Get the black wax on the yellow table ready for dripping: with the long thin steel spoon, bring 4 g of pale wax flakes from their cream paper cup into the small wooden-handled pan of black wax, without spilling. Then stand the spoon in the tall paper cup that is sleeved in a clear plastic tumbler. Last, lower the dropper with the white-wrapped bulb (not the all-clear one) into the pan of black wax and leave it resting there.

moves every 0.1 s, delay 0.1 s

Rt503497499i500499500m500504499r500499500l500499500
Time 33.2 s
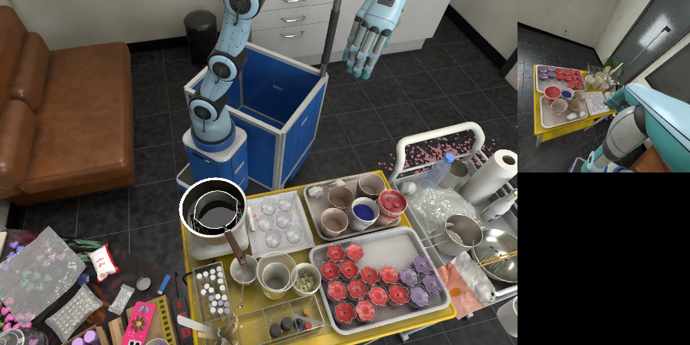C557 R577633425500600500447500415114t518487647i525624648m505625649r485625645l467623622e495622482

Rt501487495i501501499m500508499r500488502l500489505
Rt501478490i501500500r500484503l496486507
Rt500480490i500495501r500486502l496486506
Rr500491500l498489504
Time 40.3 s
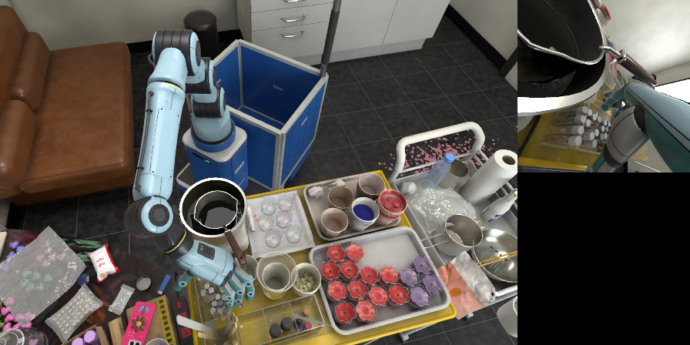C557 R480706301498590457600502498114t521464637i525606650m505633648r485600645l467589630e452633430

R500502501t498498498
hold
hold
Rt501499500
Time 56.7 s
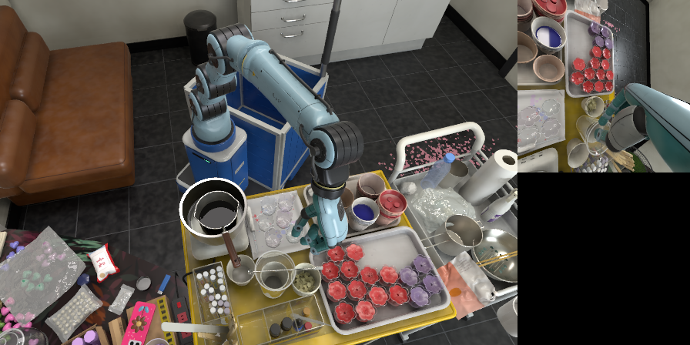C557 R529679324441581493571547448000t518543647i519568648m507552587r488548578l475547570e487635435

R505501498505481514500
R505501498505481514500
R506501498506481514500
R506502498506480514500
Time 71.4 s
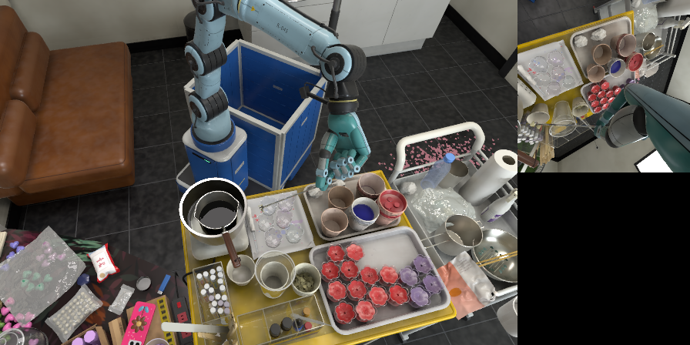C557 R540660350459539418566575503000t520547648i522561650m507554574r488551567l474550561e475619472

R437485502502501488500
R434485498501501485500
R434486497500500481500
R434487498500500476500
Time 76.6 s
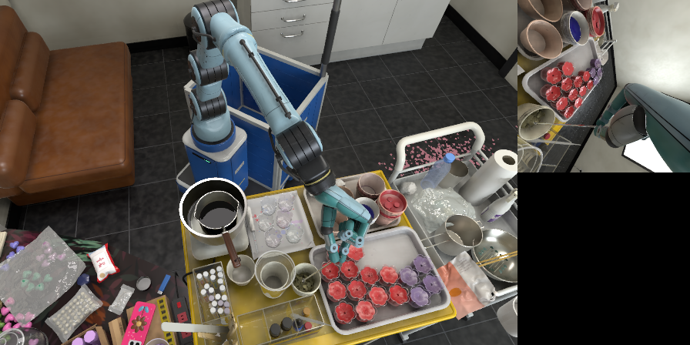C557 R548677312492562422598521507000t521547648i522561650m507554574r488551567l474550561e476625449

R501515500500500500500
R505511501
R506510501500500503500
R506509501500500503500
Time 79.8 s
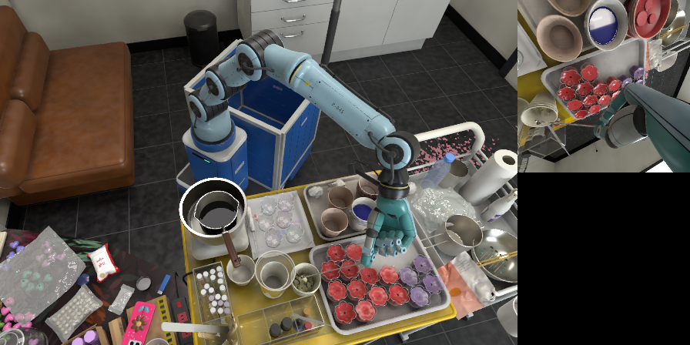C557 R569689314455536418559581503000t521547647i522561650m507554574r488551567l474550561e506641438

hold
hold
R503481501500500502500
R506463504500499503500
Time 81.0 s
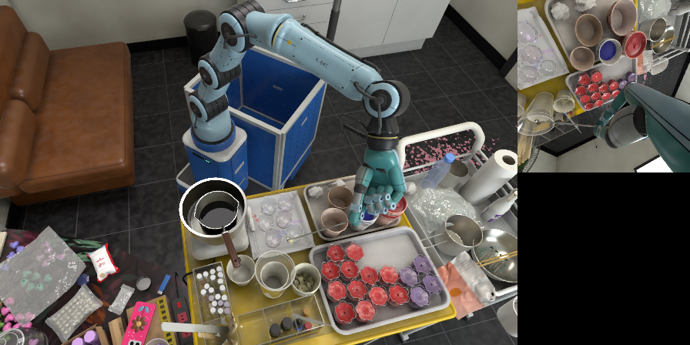C557 R558667333456534417558581503000t521547648i522561650m507554574r488551567l474550561e495629453

R455482550501501497500
R453482545501501495500
R447482534502501493500
R442483522502501491500
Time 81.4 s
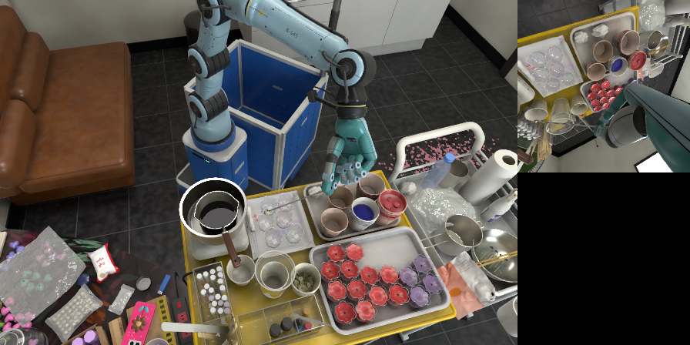C557 R543661348457536417561579503000t521547648i522561650m507554574r488551567l474550561e478620469

R437484509502500489500
R434484501502500487500
R431484497501500483500
R431485497501501478500
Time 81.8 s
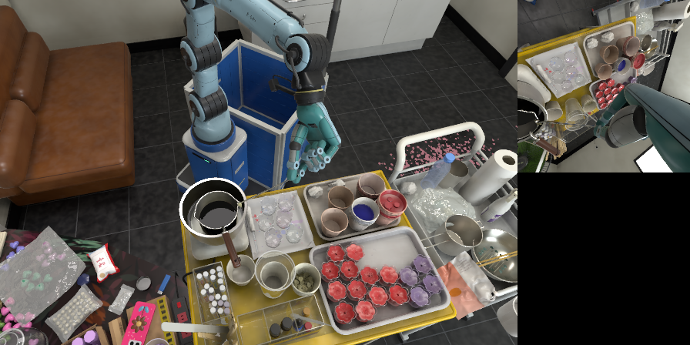C557 R523656352462543418571570504000t521547648i522561650m507554574r488551567l474550561e464616482

R434487499499501473500
R438488501498501469500
R442488502497501466500
R445487503496502465500
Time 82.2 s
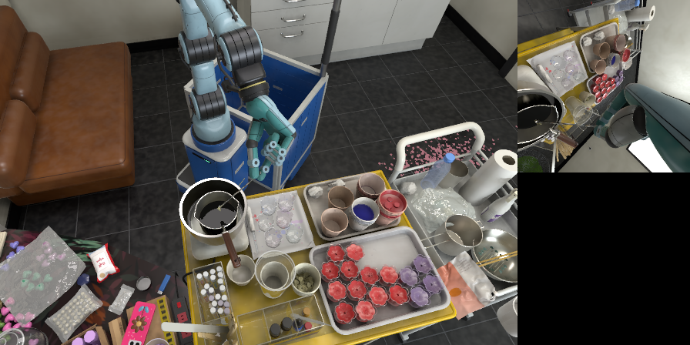C557 R503653351477552418589546504000t521547648i522561650m507554574r488551567l474550561e454615495

R446487503496502464500
R447488503496502464500
R447490503496502464500
R445495504495502462500
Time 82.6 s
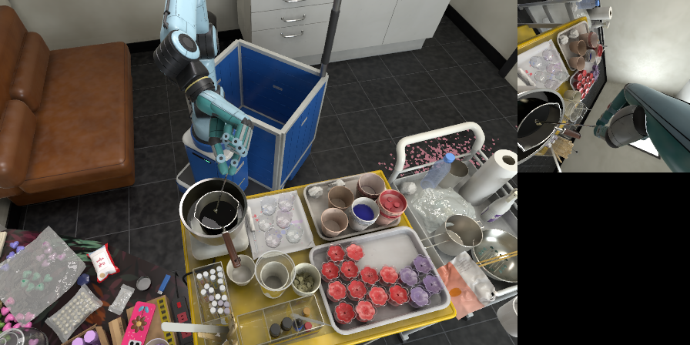C557 R486650352497555416600507501000t521547648i522561650m507554574r488551567l474550561e453616505

R441500505495502459500e511498496
R438507505495502457500
R438514505494502457500
R451513504495502466500
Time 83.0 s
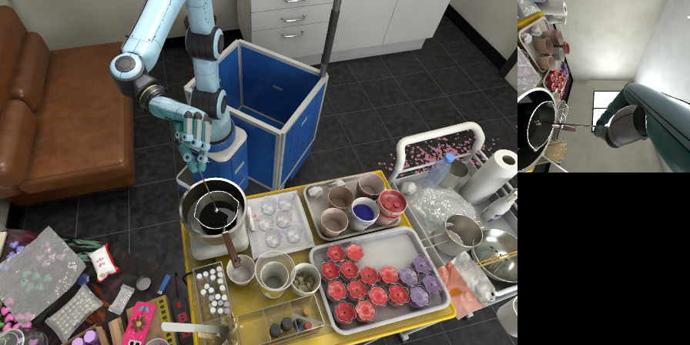C557 R468650354519548414593463500000t521547648i522561650m507554574r488551567l474550561e457615505

R470509502497502479500
hold
hold
R500501500500500499500
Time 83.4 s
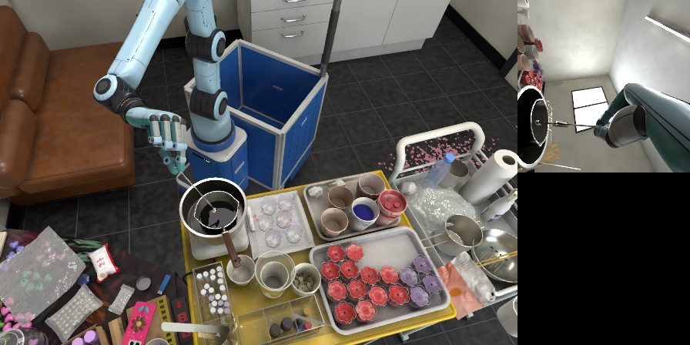C557 R458652355528539412581442500000t521547648i522561650m507554574r488551567l474550561e457615499

hold
R501500500
hold
R505498498501499503500
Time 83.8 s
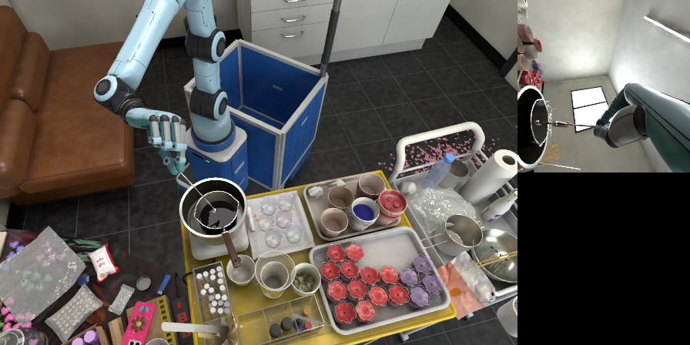C557 R458652355528538412581441500000t521547648i522561650m507554574r488551567l474550561e456615499

R518492493504496513500
R532486488507494523500
R542481485509492530500
R546478485509492533500
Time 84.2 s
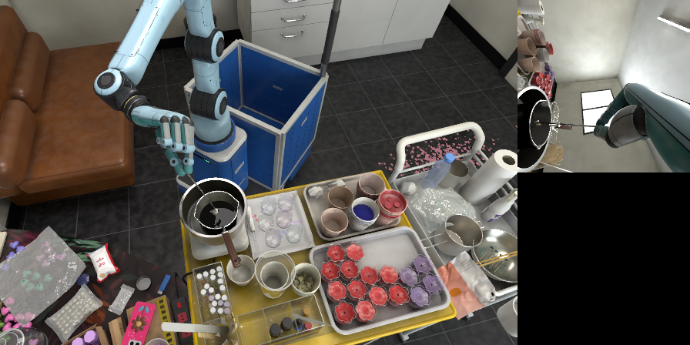C557 R465650352526547415589454502000t521547648i522561650m507554574r488551567l474550561e456615499

R549478486509493534500
R553479489507495533500
R560481495503497532500t502515495
R565483501500498530500
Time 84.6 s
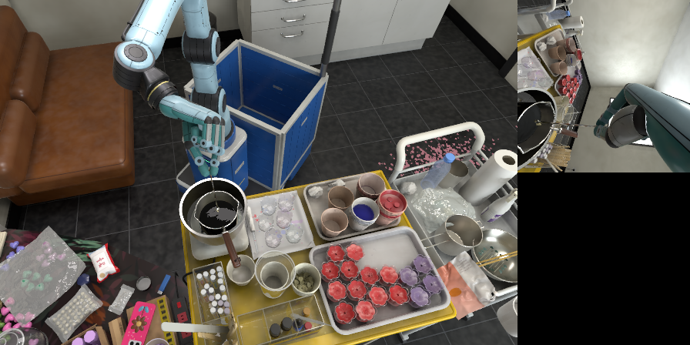C557 R480645348511562422599490506000t521547648i522561650m507554574r488551567l474550561e455615497

R569487505498499525500
R571491507498500520500
R572496507498500515500
R572501505498500511500
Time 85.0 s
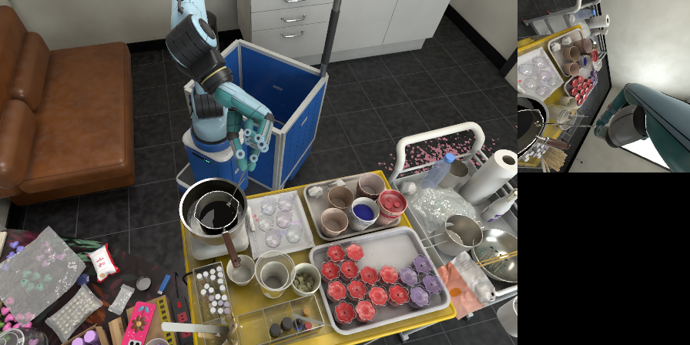C557 R502642349494562422598518507000t520547648i522561650m507554574r488551567l474550561e454614495

R568504499498499507500
R563506489499499505500
R556510474499499504500
R550512461
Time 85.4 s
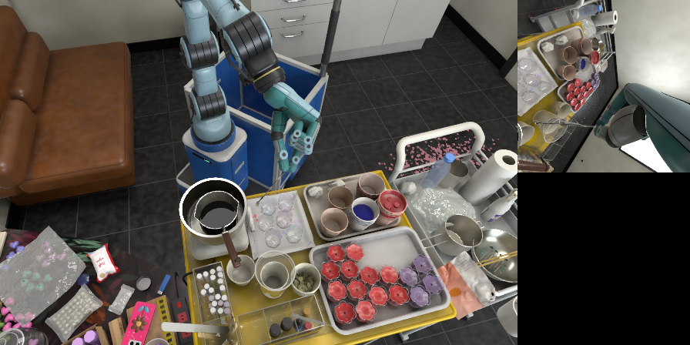C557 R523643348488560421596528506000t520547648i522561650m507554574r488551567l474550561e457614488

R545514452
R543515447499500501500
R542516445
R541517446499499501500
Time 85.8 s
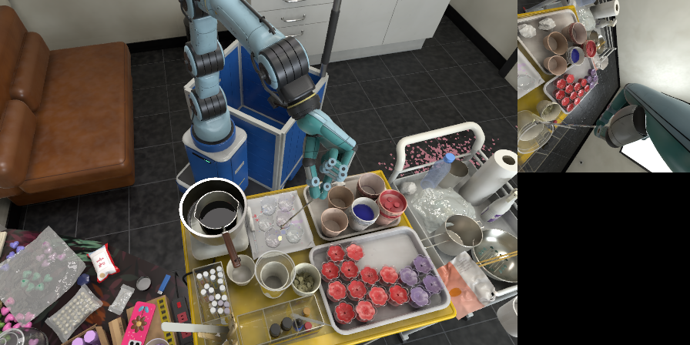C557 R538647333486560421595530506000t520547648i522561650m507554574r488551567l474550561e466617471

R537520449499499501500
R530525456
R520535469
R510543482
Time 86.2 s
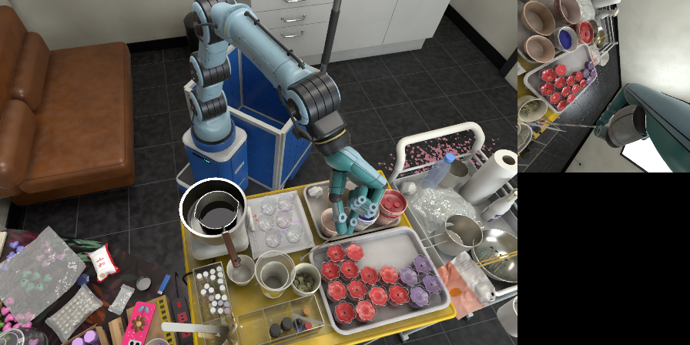C557 R549654317486560421595531507000t520547648i522561650m507554574r488551567l474550561e477624453

R501548493499500499500
R494549498500500497500
R490545500500500494500
R488540500500500493500
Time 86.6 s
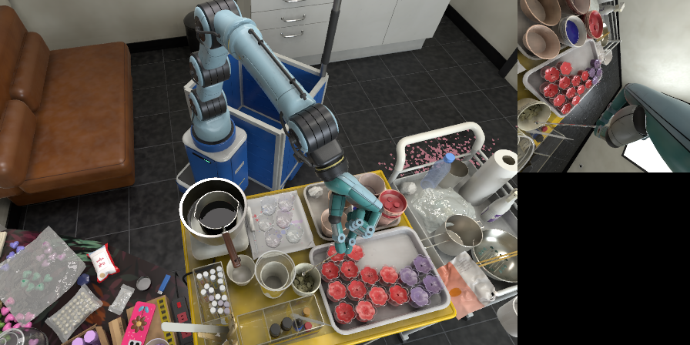C557 R550669314487560421595530507000t520547648i522561650m507554574r488551567l474550561e478625450

R490531500500500494500
R494524500500500496500
R500517501
R503512501500500500500
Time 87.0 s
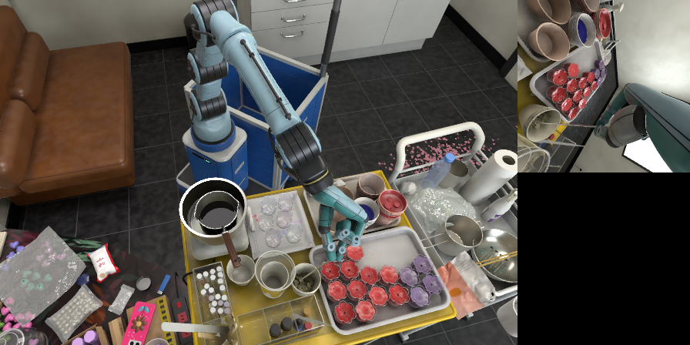C557 R548680314491560421597524507000t520547648i522561650m507554574r488551567l474550561e476625451

R506511501500500502500
R507509501500500503500
R507509501500500503500
R507508501500500503500
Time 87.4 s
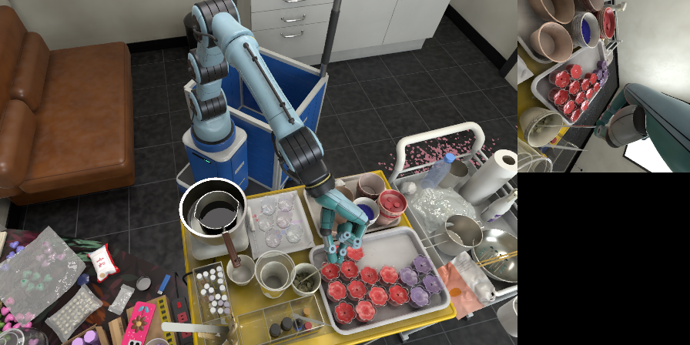C557 R549683314490560421597525507000t520547648i522561650m507554574r488551567l474550561e477625451

R507507501500500504500
R507507501500500505500
R507506501499500506500
R508506501499500506500
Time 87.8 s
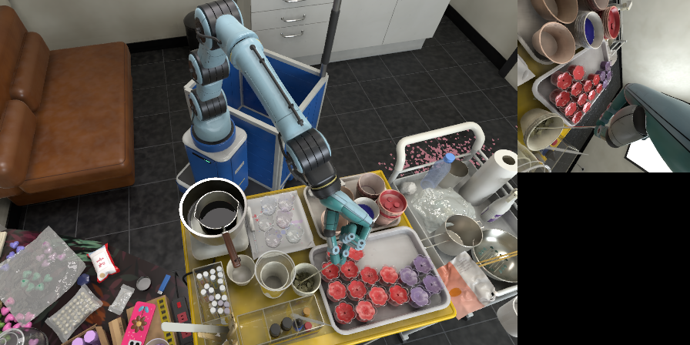C557 R551686314487560421595530507000t520547648i522561650m507554574r488551567l474550561e478626450

R508505501499500507500
R508505501499500507500
R508505501499500507500
R509505501499500507500
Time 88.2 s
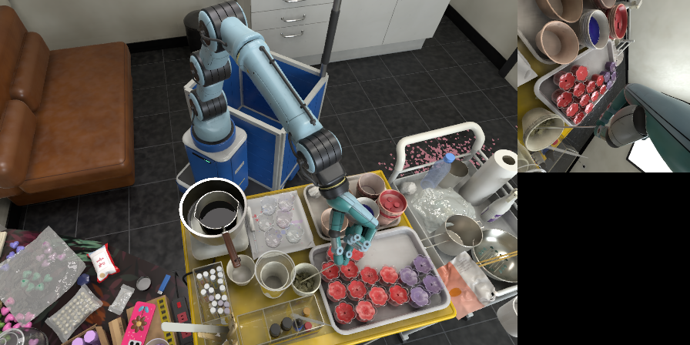C557 R554687314482558420593537506000t520547648i522561650m507554574r488551567l474550561e481627448

R509505501499500507500
R508506501500500508500
R508506501500500509500t504515494
R509505501499500509500
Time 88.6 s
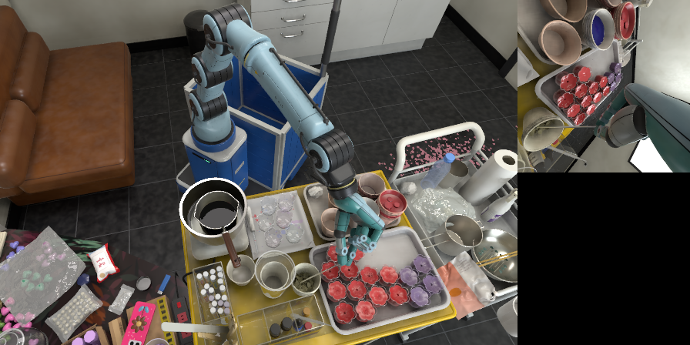C557 R556689315478555420589545506000t520547648i522561650m507554574r488551567l474550561e484628447

R509505501499500510500
R509505501499500510500
R510506501499500512500
R511505501498500513500
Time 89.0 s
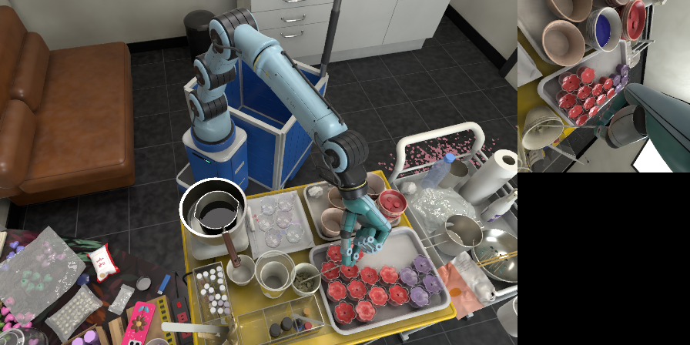C557 R559691315472552419584554506000t520547647i522561650m507554574r488551567l474550561e488630445

R512506502498500514500
R514507502498500516500
R517506502498501520500
R520504502498501522500
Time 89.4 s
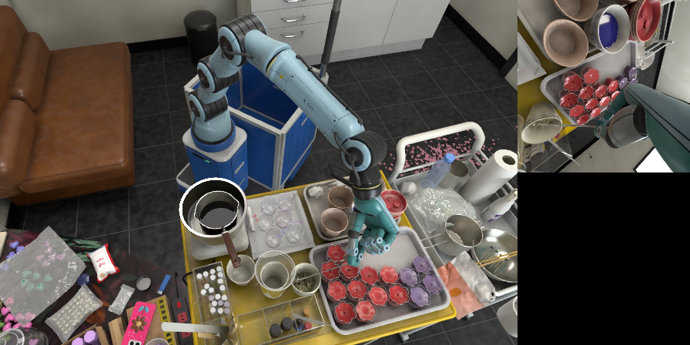C557 R562692315464545418574567505000t521547647i522561650m507554574r488551567l474550561e494633443

R520494502498501521500
R516486503498500516500
R511486502498500510500
hold
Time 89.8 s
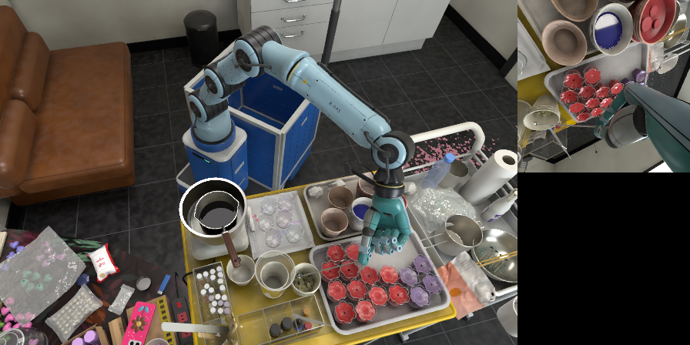C557 R568690316456535417558581503000t521547647i522561650m507554574r488551567l474550561e504639440

hold
hold
hold
R489493497501500489500
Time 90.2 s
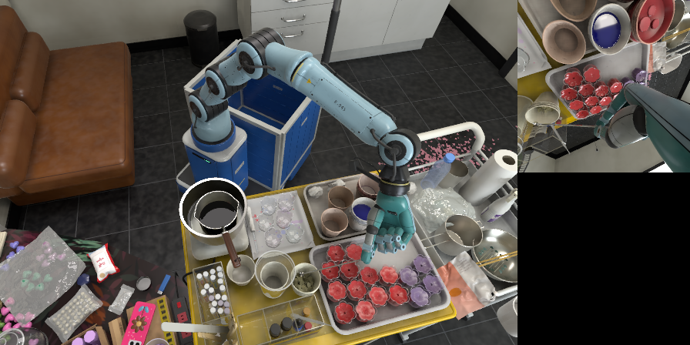C557 R569689316455533417556583503000t521547647i522561650m507554574r488551567l474550561e506641439

R479485494503500478500
R469477492504500469500
R467476491504500465500
R465477491504500464500
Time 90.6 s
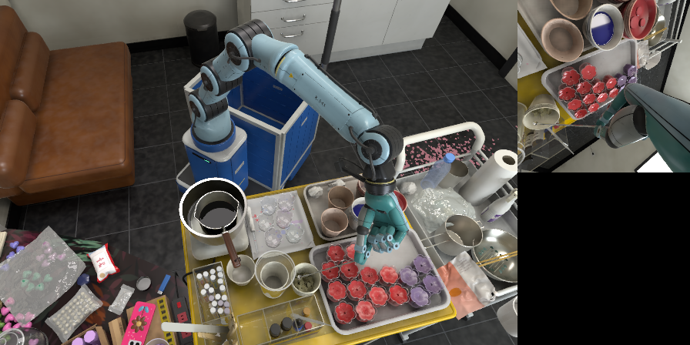C557 R563685314463545418573568505000t521547647i522561650m507554574r488551567l474550561e498636441

R464479491504500464500
R463485493503500466500
R464491494503501469500
R471497495502501477500
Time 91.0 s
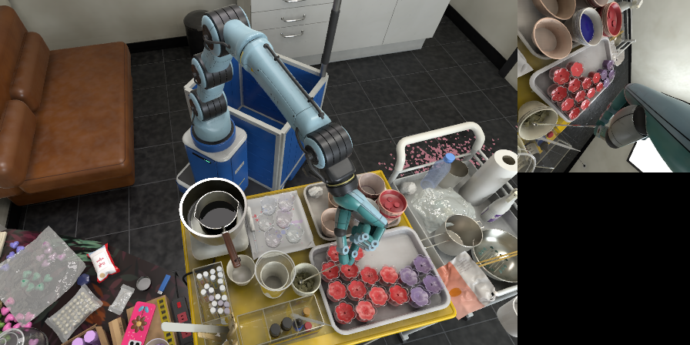C557 R553680312483559421593536507000t521547647i522561650m507554574r488551567l474550561e483628446

R481502496501501485500
R493505498500500493500
R500508500500500499500
R504508501
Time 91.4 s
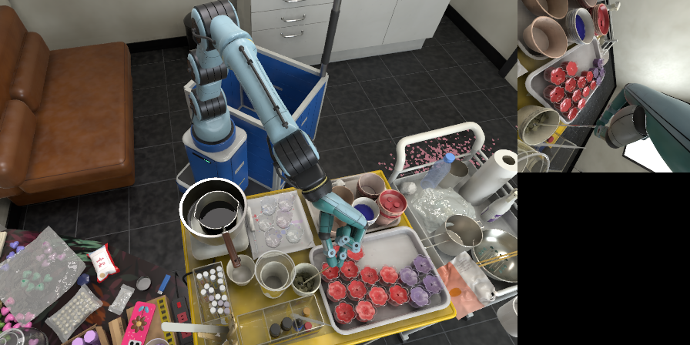C557 R548681311493562422598520507000t521547647i522561650m507554574r488551567l474550561e476626448

R506507501499500503500
R507508501500500503500
R507508501500500503500
R507507501500500504500
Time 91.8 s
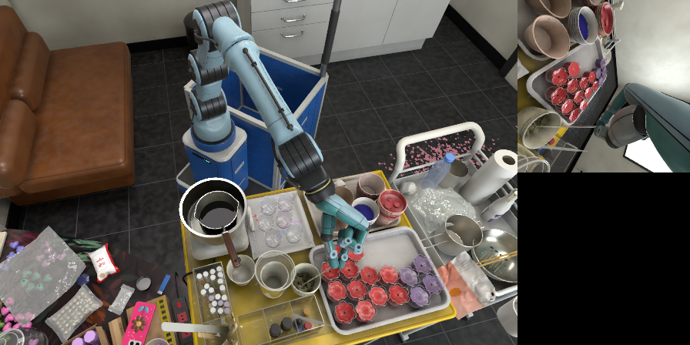C557 R550684311491561422597523507000t520547647i522561650m507554574r488551567l474550561e477626448

R507507501499500505500
R508506501499500505500
R508506501499500506500
R508505501499500507500
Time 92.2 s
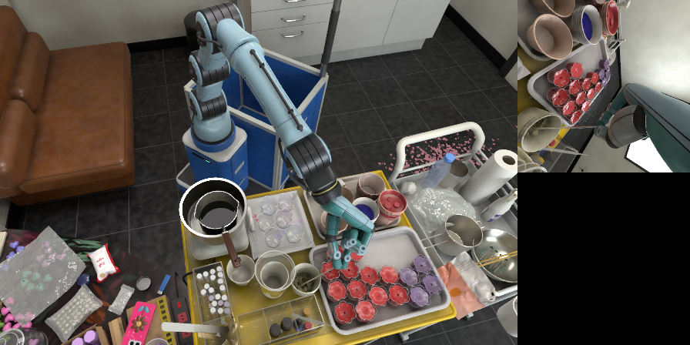C557 R552686311488560421596528507000t520547647i522561650m507554574r488551567l474550561e479627447

R508505501499500507500
R508505501499500507500
R508505501499500507500
R508506501500500507500
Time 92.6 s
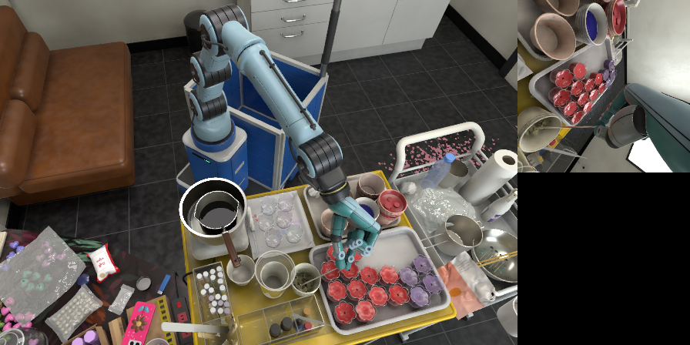C557 R555688312483558420593535506000t520547647i522561650m507554574r488551567l474550561e482628446

R509506501500500508500
R509506501499500509500
R508505501499500509500
R508505501499500510500
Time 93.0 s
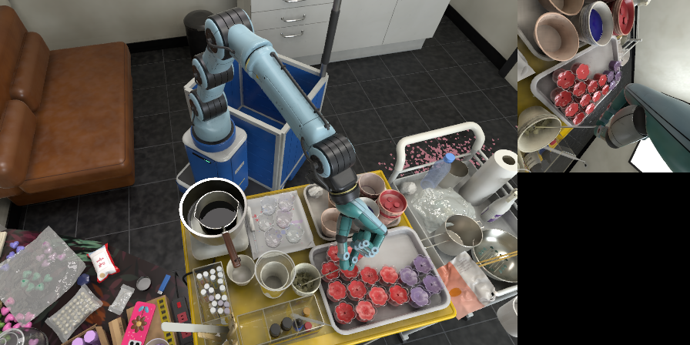C557 R557689312478556420590544506000t520547647i522561650m507554574r488551567l474550561e485630445

R509506501499501510500
R510506501499501511500
R511506501498500512500
R512506502498500514500
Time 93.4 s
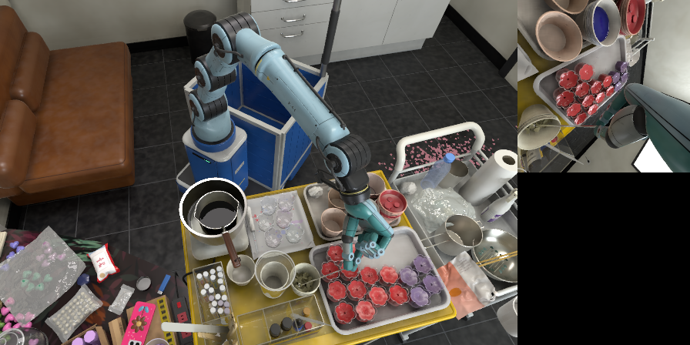C557 R560691312472552420584554506000t520547647i522561650m507554574r488551567l474550561e489632443

R513505502498500515500
R517506502498500519500
R519505502498500522500
R520496502498500521500
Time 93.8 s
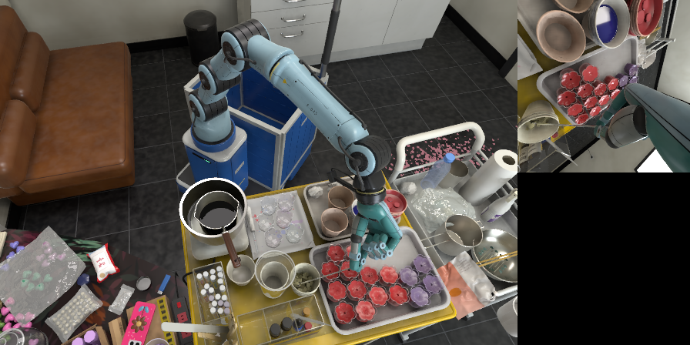C557 R564693313463545418573568505000t521547647i522561650m507554574r488551567l474550561e496635441

R517486502498501517500
R512485502498501511500
hold
hold
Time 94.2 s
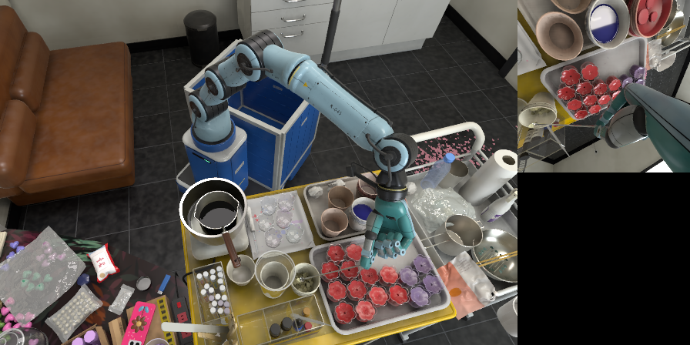C557 R569689313456536418560580503000t521547647i522561650m507554574r488551567l474550561e505641437

hold
hold
hold
hold
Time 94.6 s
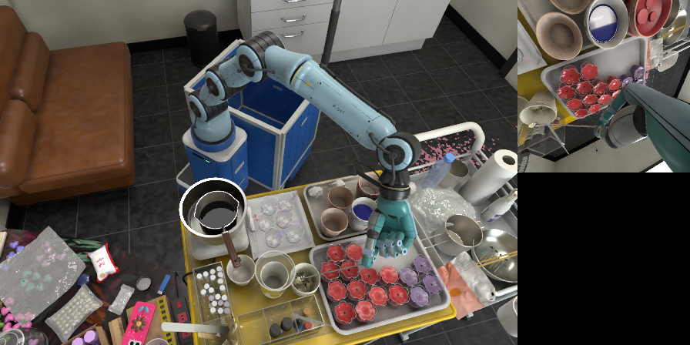C557 R569689313455535418559581503000t521547647i522561650m507554574r488551567l474550561e506642437

hold
R503481502
R504463506t504514495i501483493
R501452513500499499500
